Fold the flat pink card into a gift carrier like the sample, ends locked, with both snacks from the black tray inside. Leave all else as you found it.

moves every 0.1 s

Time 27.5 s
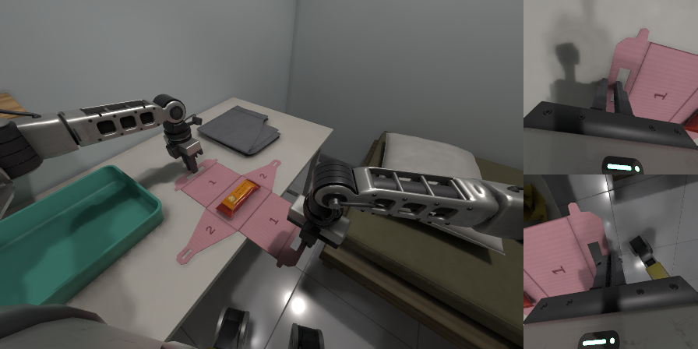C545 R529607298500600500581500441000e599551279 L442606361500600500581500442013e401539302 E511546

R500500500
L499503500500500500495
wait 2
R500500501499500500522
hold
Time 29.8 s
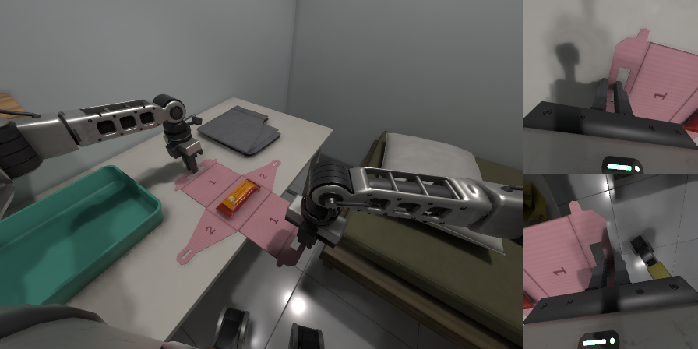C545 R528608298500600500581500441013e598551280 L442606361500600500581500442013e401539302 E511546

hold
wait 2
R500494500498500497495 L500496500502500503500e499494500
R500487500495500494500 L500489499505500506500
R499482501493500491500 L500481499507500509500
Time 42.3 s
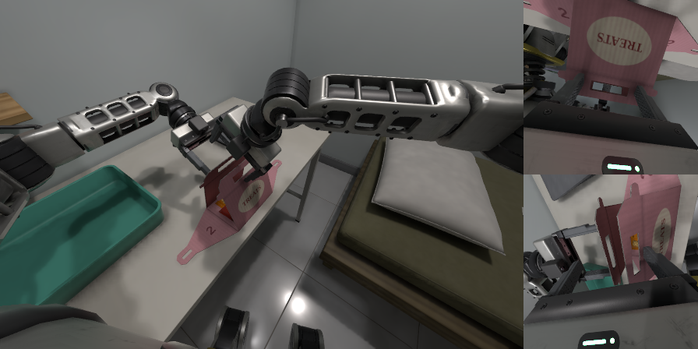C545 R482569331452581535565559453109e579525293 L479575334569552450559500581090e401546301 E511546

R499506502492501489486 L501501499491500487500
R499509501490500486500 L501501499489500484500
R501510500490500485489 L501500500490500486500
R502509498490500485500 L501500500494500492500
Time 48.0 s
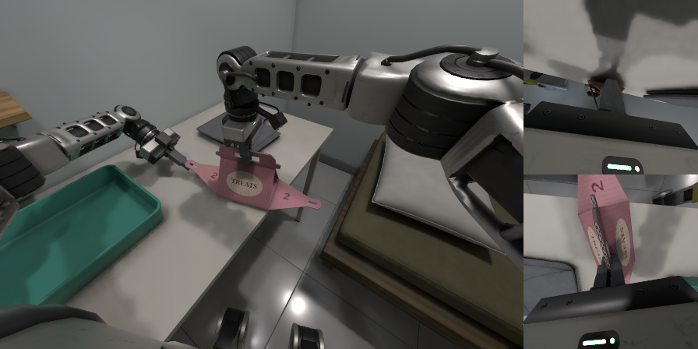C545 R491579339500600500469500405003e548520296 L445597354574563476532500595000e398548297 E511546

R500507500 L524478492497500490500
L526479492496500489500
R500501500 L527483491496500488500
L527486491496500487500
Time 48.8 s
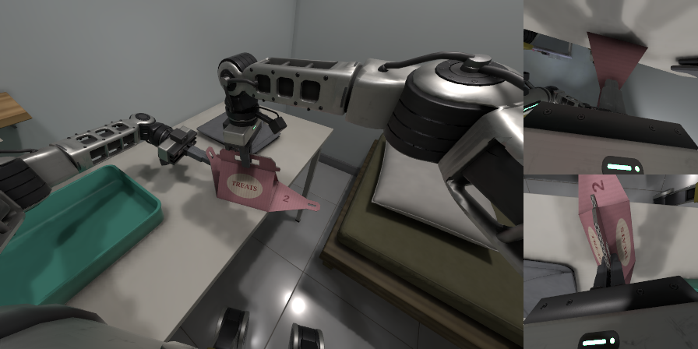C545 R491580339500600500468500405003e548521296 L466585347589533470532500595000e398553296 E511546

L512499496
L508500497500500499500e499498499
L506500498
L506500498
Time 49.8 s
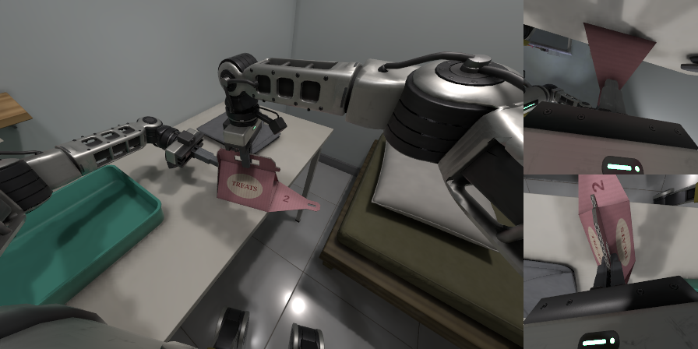C545 R491581339500600500469500405003e549521296 L471585346590531470532500595000e399553296 E511546

R499499500 L486500505
R500495500 L474500509
R500489500500502500500 L465502511500500501500
R501486500500511500500 L460506513502500505500
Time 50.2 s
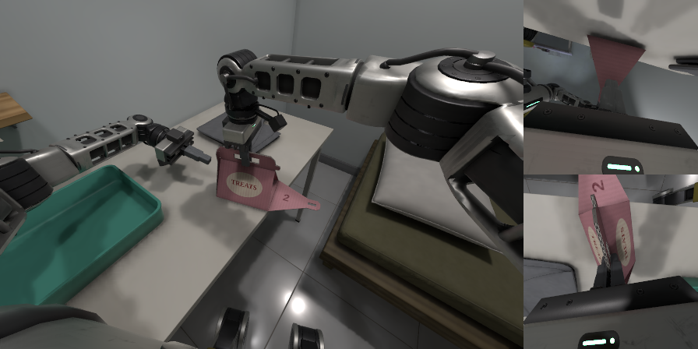C545 R491578339500600500467500405003e548520296 L461585349590532470532500595000e399553296 E511546

R501488500500522500500 L459510514503500510500
R503491500500531500500 L462513513504500513500
R503494499500536500500 L466515511505500515500
R503496499500538500500 L469516510505500516500
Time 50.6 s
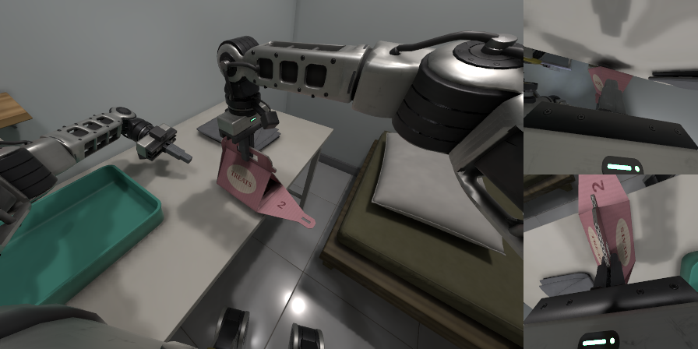C545 R492574339500600500431500427003e549518295 L445591355583548472532500595000e401550299 E511546

R502497499500538500500 L469516510505500516500
R502497500500538500500 L471518510505500515500
R503496499500538500500e502492499 L475519509505500513500
R503496499500539500500e502492499 L487519505503500508500
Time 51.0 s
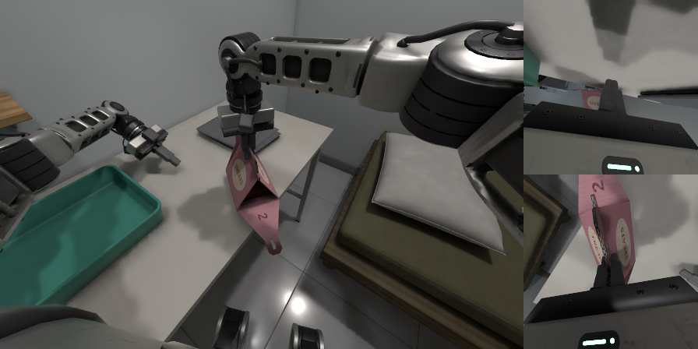C545 R493573339500600500403500476003e550515295 L432598359570567477532500595000e403547301 E511546

R502497499500539500500e501493499 L498516501
R502499500500538500500 L502510499500500501500
R502499500500538500500
R502499499500539500500 L500500500
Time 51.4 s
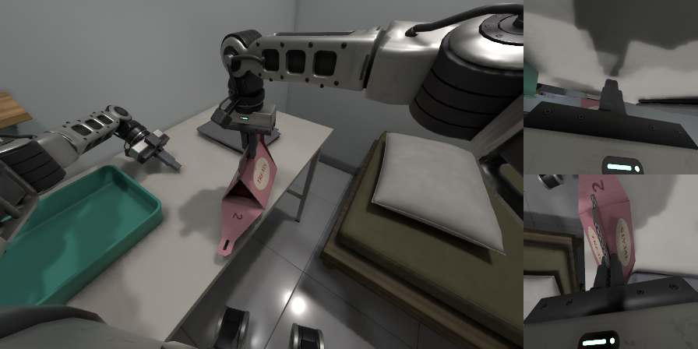C545 R494572338500600500406500533003e551513295 L432603359568569477532500595000e404549302 E511546

R501499499500539500500
R501499499500538500500
R501499500500538500500
R501500500500538500500
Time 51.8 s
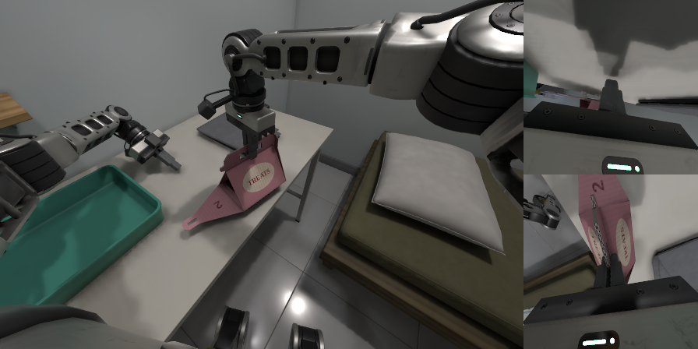C545 R494572338500600500439500579003e551511294 L432603359568569477532500595000e404549302 E511546

R500500500500538500500
R497501501500538500500
R494501502500538500500
R493502501500536500500
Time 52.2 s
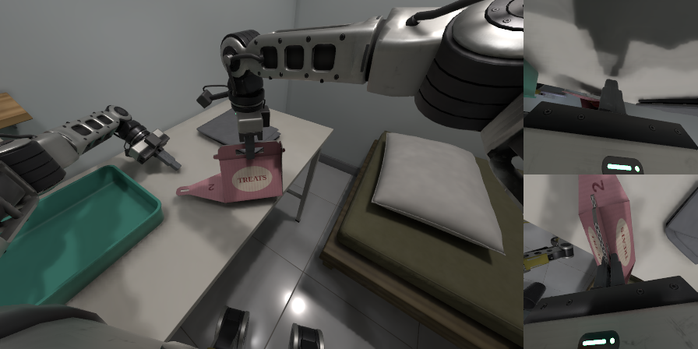C545 R493573338500600500492500600003e549510294 L432603359568569477532500595000e404549302 E511546

R494502502500532500500
R495501501500524500500
R497500501500515500500
R499500501500508500500
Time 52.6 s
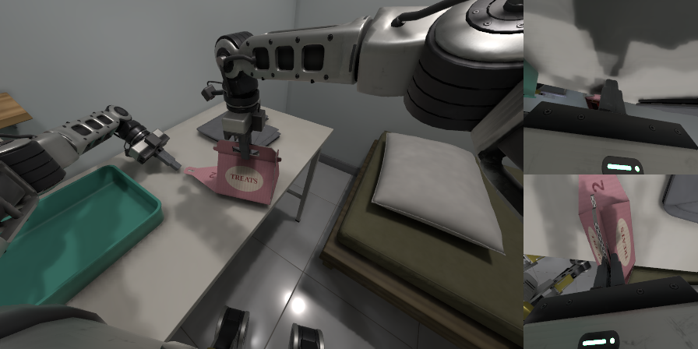C545 R491573339500600500528500596003e546510293 L432603359568569477532500595000e404549302 E511546

R500500500500504500500
R500500500
hold
hold
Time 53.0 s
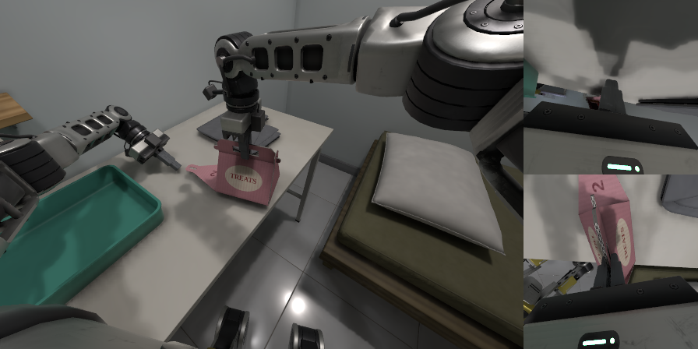C545 R491573339500600500532500595003e546510293 L432603359568569477532500595000e404549302 E511546

hold
L507500497
L515500495e490496493
R500500500 L518500494e490497492
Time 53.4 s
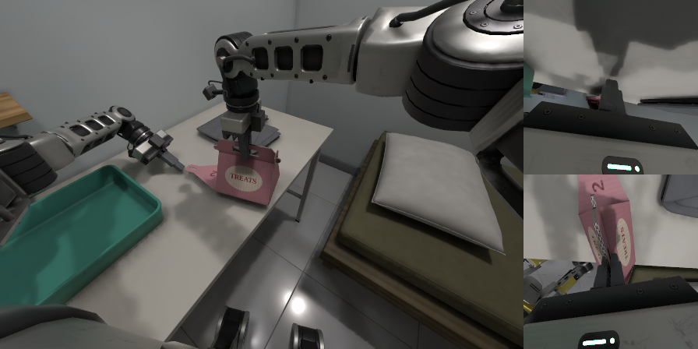C545 R491573339500600500532500595003e546510293 L436603358568569477532500595000e401548300 E511546

R500501500 L517499494
R500503500 L514497496500500499500
R500507500 L509494497499500498500
R499511500 L509491497498500496500
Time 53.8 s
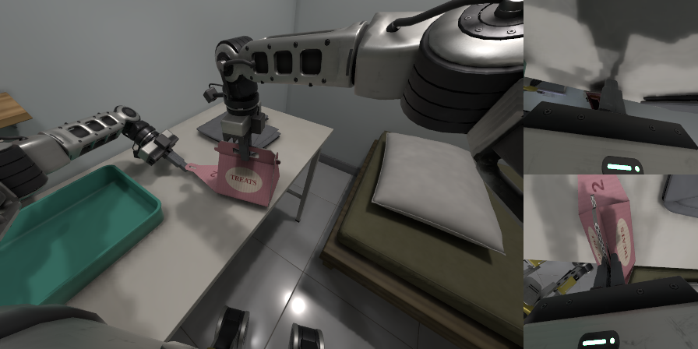C545 R491575339500600500532500595003e546511294 L441601356570568477532500595000e399548298 E511546

R500513500 L512489496498500494500
R500512500 L517485495498500492500
R500510500 L521481493497500491500
R500507499 L524479492497500490500
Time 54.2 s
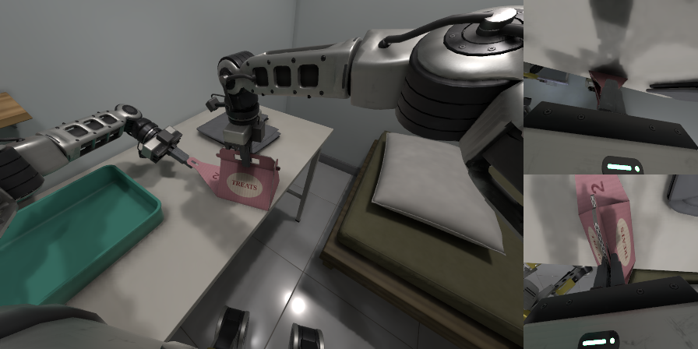C545 R491580339501600500532500595003e546513294 L449593353577558474532500595000e398548297 E511546

R499503500 L526479491496500489500
L528484490496500488500
R500501500 L527486491496500487500
L526491491496500488500
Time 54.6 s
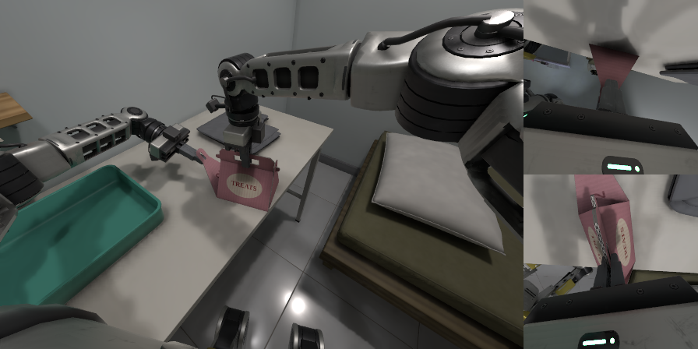C545 R491581339500600500531500595003e546514294 L459587350585544472531499595000e397550296 E511546

L526496492496501489500e505507502
L521497494497500492500
L515498495498500495500
L511499496499500497500
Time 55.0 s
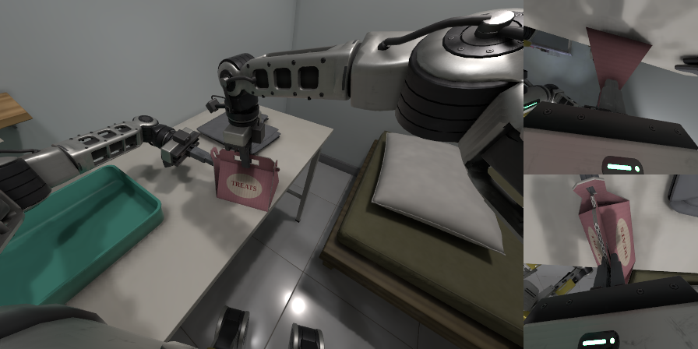C545 R491581339500600500532500595003e546514294 L469585347590531470532500595000e398553296 E511546

L509500497
L507500498
L506500498
hold
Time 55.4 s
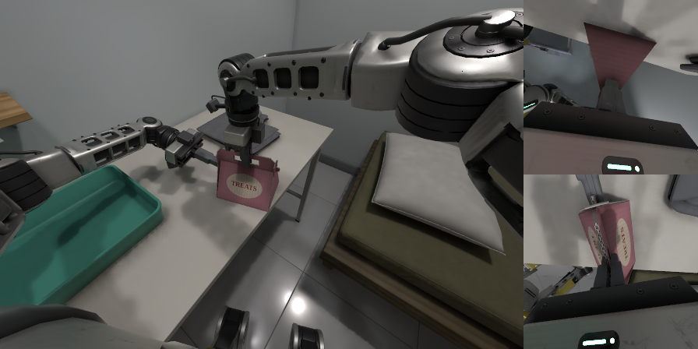C545 R491581339500600500532500595003e546513294 L471585346590531470531500595000e399553296 E511546

hold
hold
R499501500500500500532 L496498501
R499500500 L489495504500500500540
R500493500 L479492508500500500540
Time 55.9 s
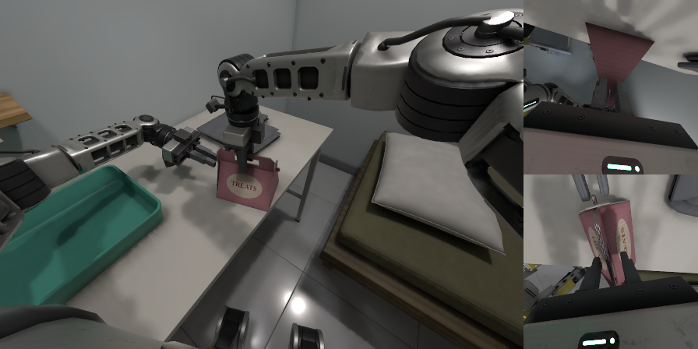C545 R491581339500600500532500595035e546514294 L468584347590531470532500595030e398553296 E511546

R500484501 L473489509500500500535
R501473500 L470488509
R503465499 L471489509
R515468495 L477491508
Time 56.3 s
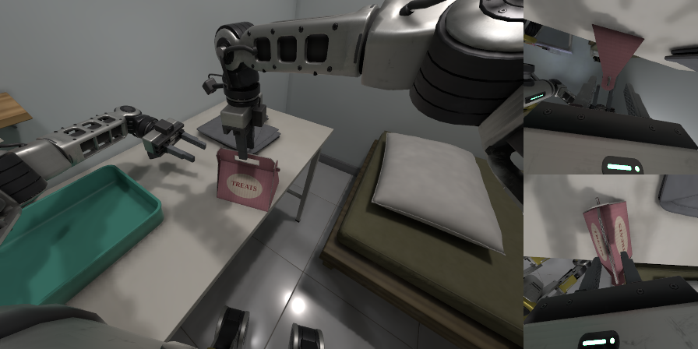C545 R492568339500600500532500595035e547508293 L456579351590531470531500595050e398550296 E511546

R526477491 L485494505
R534484489 L493497503
R535489489 L498499501
R529493491 L500500500
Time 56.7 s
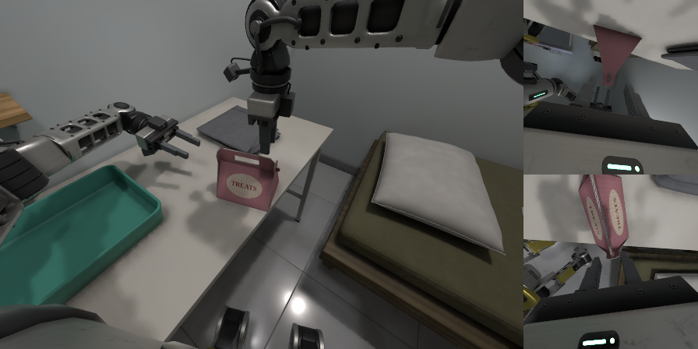C545 R506562334500600500532500595035e562501291 L453578352590531470531500595050e399550297 E511546

R520495494
R510497496
hold
hold
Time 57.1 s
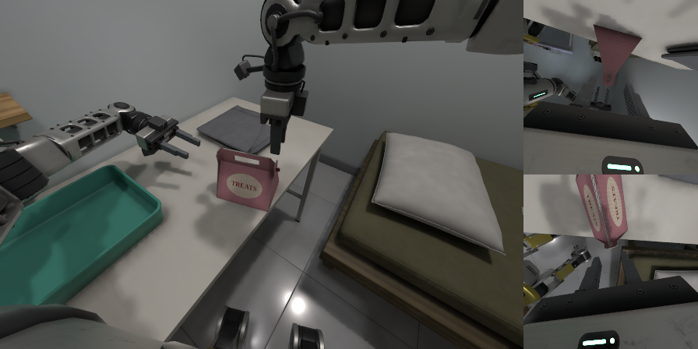C545 R510561333500600500532500595035e567499289 L453578352590531470531500595050e399550297 E511546

hold
hold
hold
hold
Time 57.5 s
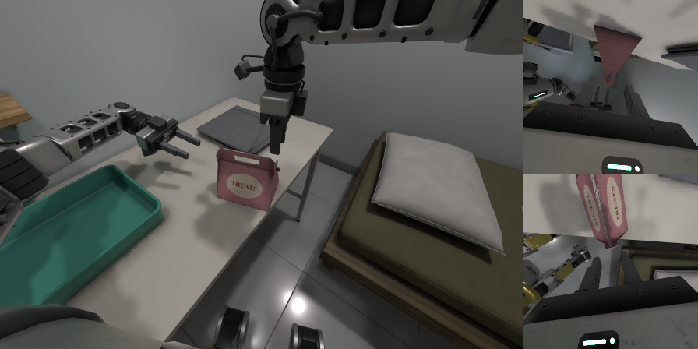C545 R510561333500600500532500595035e567499289 L453578352590531470531500595050e399550297 E511546

hold
hold
hold
hold
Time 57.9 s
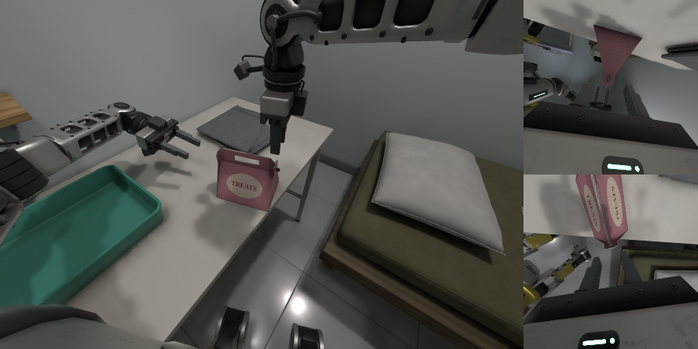C545 R510561333500600500532500595035e567499289 L453578352590531470531500595050e399550297 E511546

done
